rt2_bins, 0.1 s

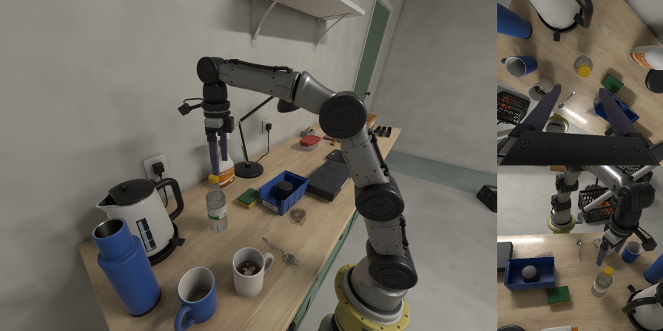R 439 132 268, 0 0 -100, 54 -84 0, 75. Camera 61 432 523, 58 -65 -48, -74 -67 0

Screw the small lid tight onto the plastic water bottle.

0 120 126 132 128 128 128 0
